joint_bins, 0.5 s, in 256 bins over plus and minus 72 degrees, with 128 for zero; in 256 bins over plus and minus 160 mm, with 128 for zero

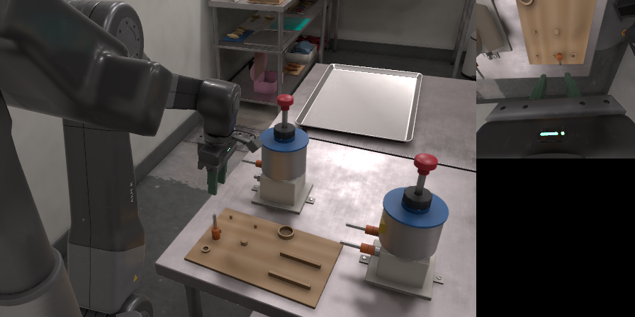R joints 34 25 92 7 62 -86, 398 -275 169, 7 8 -99, -76 65 0, 36. Torso joints 467. Base. Camera -424 -85 791, 80 -24 -55, -31 -95 -4

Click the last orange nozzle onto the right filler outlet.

143 142 133 164 117 89 84 128 128 128 128
